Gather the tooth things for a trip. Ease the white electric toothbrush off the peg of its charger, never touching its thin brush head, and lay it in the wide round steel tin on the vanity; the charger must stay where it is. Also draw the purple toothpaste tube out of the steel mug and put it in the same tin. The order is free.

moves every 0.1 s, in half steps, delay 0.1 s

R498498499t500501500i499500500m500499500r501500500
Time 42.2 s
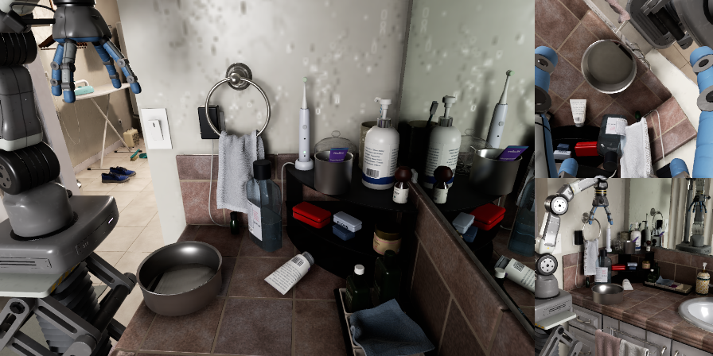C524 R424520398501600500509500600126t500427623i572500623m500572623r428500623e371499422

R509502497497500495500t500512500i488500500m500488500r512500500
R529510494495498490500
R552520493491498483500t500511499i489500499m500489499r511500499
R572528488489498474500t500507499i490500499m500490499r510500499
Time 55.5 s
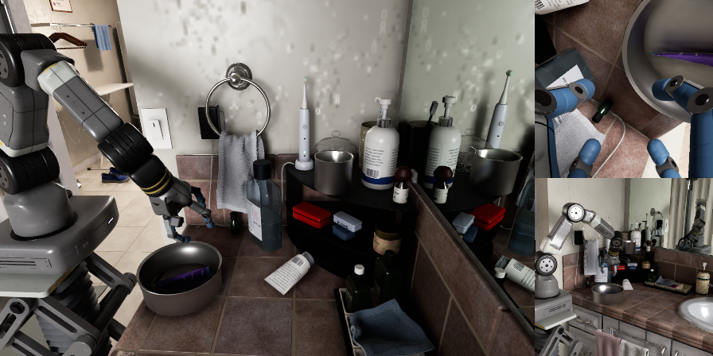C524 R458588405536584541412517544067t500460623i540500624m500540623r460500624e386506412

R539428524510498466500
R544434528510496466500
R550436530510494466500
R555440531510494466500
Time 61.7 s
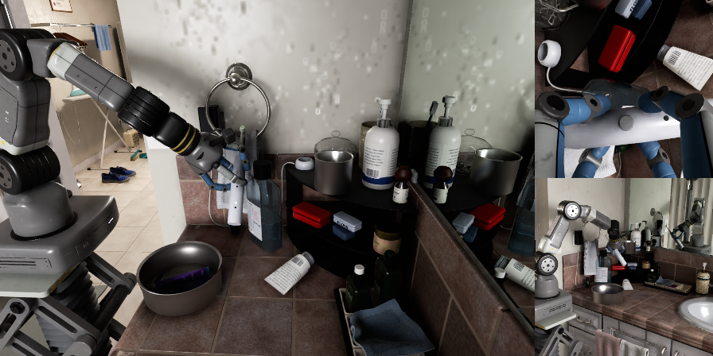C524 R478572409561573531432568474035t500476621i525500622m500525622r477500621e385505417

R430562477475482522500i480501491m502481491r517502493
R426562482477480522500i480502491m502481491r517502493
R426560490479480523500i480502491m502481491r516502493
R426558497480480523500i480502491m502481491r516502493
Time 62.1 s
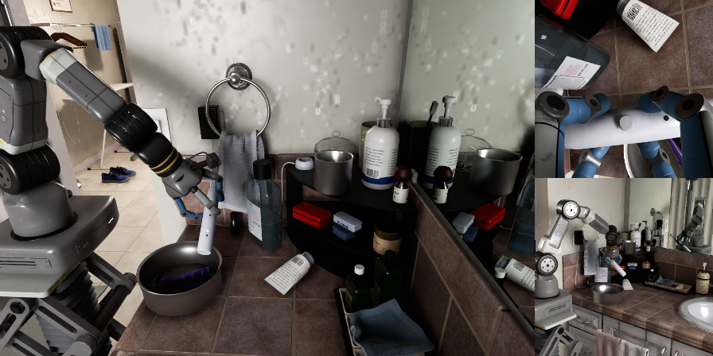C524 R463587405544586524427550453036t500476621i525500622m500525622r477500621e383504417

R429552502484480520500i480502491m503481491r516502493
R438540504489482517500i480502491m503481491r516502493
R453528503492486512500i480502491m503481491r516502493
R470518503495490509500i480502491m503481491r516502493
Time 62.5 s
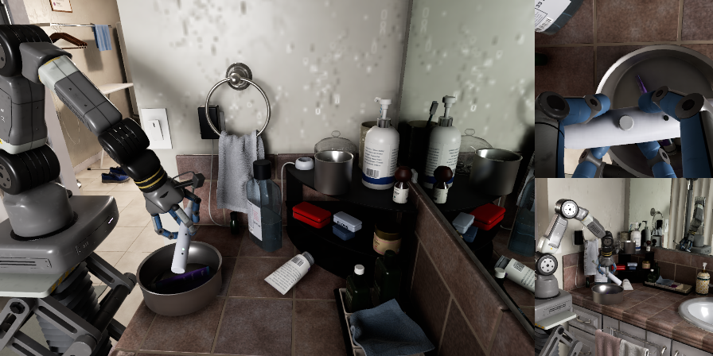C524 R449597406530593520429536439035t500476621i525500622m500525622r477500621e382503417

R483508501i480502491m503481491r516502493
R494500500499498502500i480502491m503481491r516502493
Ri480502491m503481491r516502493
Ri480502491m503481491r516502493
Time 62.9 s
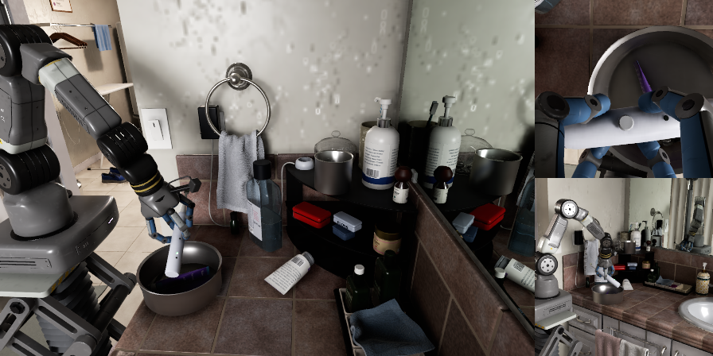C524 R447598406527594520430534437035t500476621i525500622m500525622r477500621e382503417

R498500499i480502491m503481491r516502493
R494518498i480502491m503481491r516502493
R490540497i480502491m503481491r516502493
R492558498502498501500i480502491m503481491r516502493
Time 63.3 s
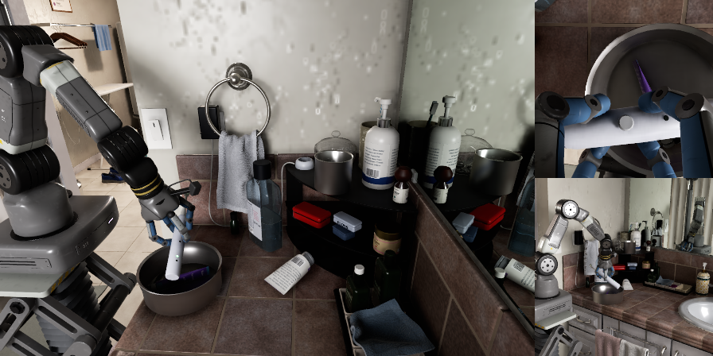C524 R447603406527594520430534437035t500476621i525500622m500525622r477500621e384505416

R494564498i480502491m503481491r516502494
R496558499i480502491m503481491r516502494
R496546499i480502491m503480491r516502494
R496532499i480502490m503480490r516502493
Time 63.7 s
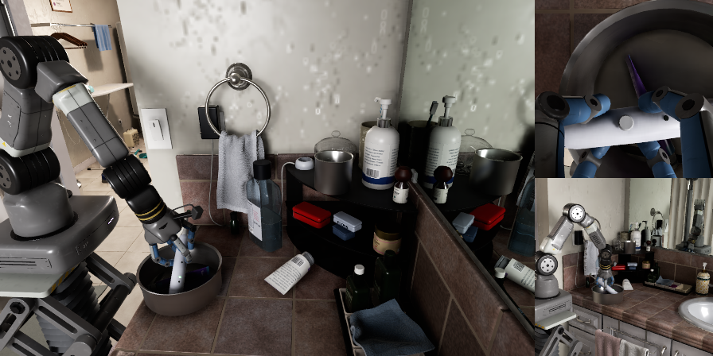C524 R446616406527594521430534437036t500476621i525500622m500525622r477500622e392510413

R498520499t500508497i485502493m503485493r512502495
R498510499t500503499i495501498m501495498r504501498
Rt500499500i501500500m500501500r499500500
Rt500497500i503500501m500503500r497500500
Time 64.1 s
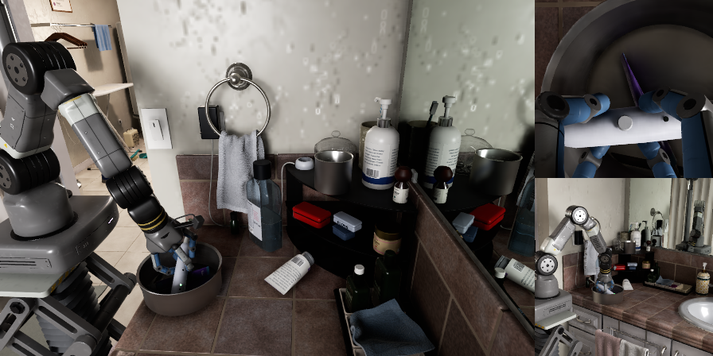C524 R446619406527594521430534437038t500475622i526500622m500526622r476500622e394511412

Rt500496500i504500501m500504500r497500500
hold
Ri502500500
Rr499500500
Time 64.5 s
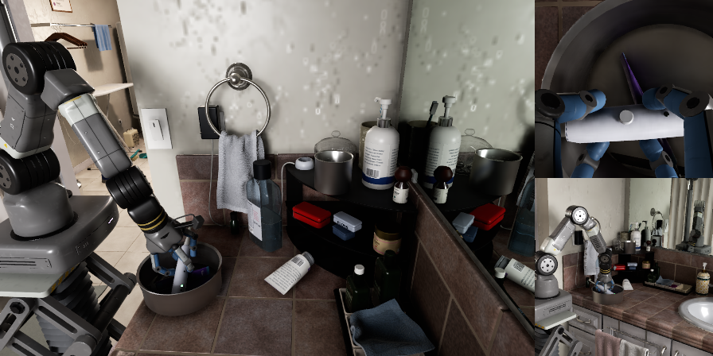C524 R446619406527594521430534437045t500471622i529500622m500529622r473500622e394511412

hold
hold
R495480494t500501500
R491460489
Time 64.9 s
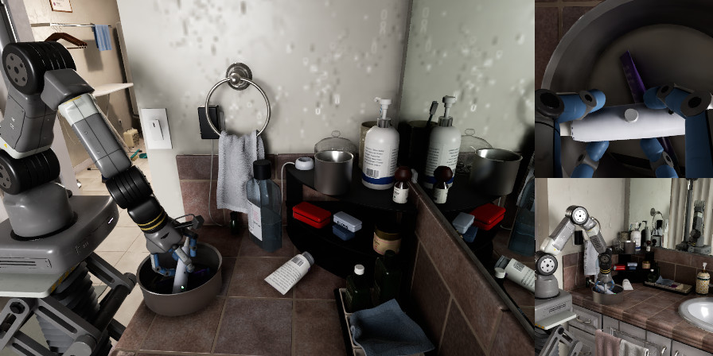C524 R446618405527594521430534437045t500471622i530500622m500529622r472500622e393510412

R489448488
R491440489501500498500t500499500i501500500m500501500r498500500
R493424494t500497501i502500501m500502501r497500501
R492410500t500492501i507500501m500507501r492500501
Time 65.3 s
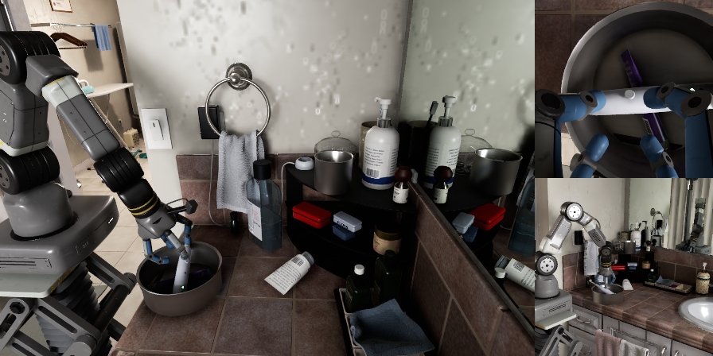C524 R445604403528594521431535437046t500471622i530500622m500530622r471500622e384505415

R480406504t500481501i518500501m500519501r480500501
R467410507t500472501i528500501m500528501r471500501
R462420507i524500500r476500500
R466434509i515500499
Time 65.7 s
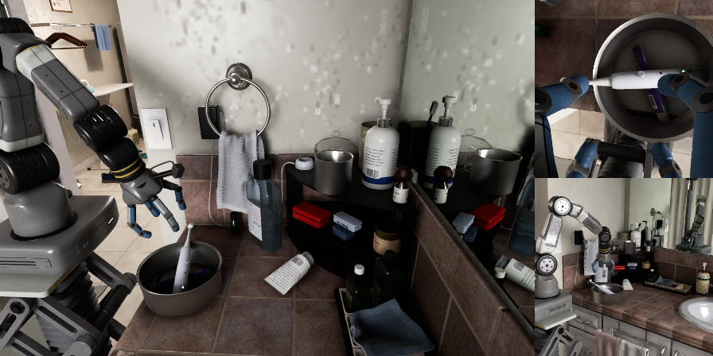C524 R439585404528594521431535437094t500446624i553500624m500553624r447500624e371499422

R475454507t500495499r494500499
R482470503
R491484502
R496494499
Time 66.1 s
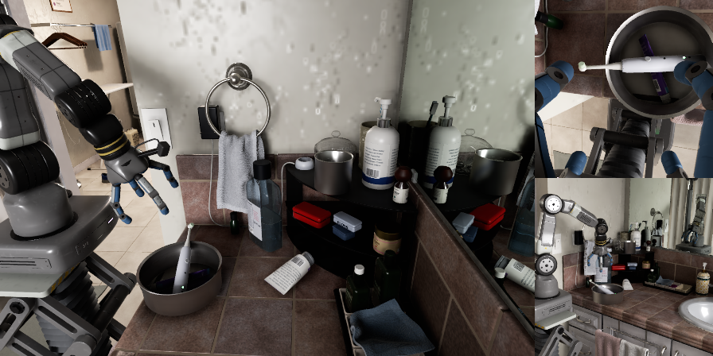C524 R435578406528594521430535437105t500441623i559500623m500559624r441500623e365498425

hold
hold
hold
hold
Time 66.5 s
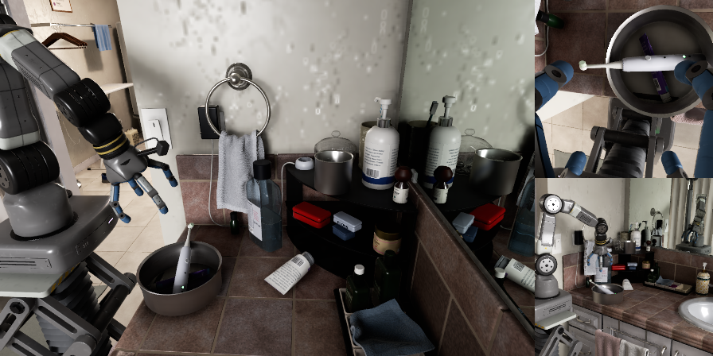C524 R435578406528594521430535437105t500441623i559500623m500559624r441500623e365498425

hold
hold
hold
hold
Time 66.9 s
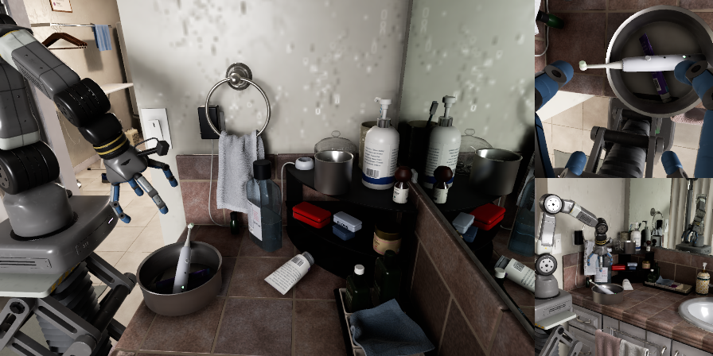C524 R435578406528594521431535437105t500441623i559500623m500559624r441500623e365498425

hold
hold
hold
hold
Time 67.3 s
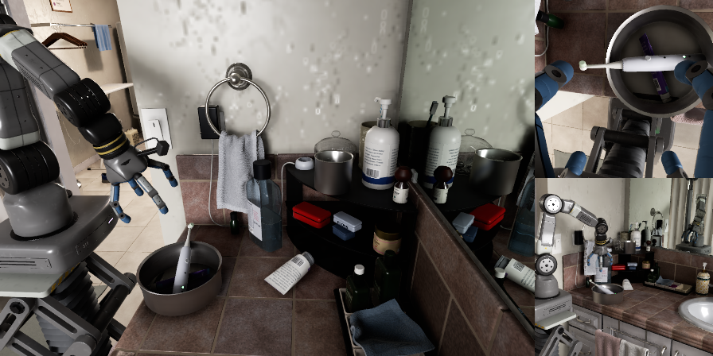C524 R435578406528594521431535437105t500441623i559500623m500559624r441500623e365498425

done
